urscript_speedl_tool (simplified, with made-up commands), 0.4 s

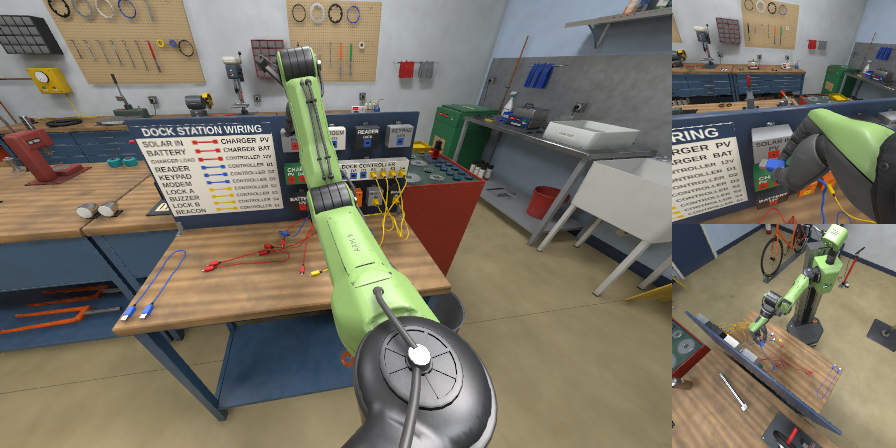R -130 161 699, -42 87 26, 40 -7 91, 5, tips 17 32 125, 16 57 125, 6 45 63, -10 44 55. Base. Head -60 36. Camera 556, 0 58 81, 100 0 0

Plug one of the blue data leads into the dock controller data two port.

speedl(in_tool([-0.079, 0.022, 0.018, -0.09, -0.15, 0.12]), a=5)
rq_move(255)
set_thumb([0.000, 0.000, 0.000])
set_index([0.000, 0.000, 0.000])
set_middle([0.000, 0.000, 0.000])
set_ring([0.000, 0.000, 0.000])
set_base([0.000, 0.000, 0.000])
set_head([0.00, 0.00])
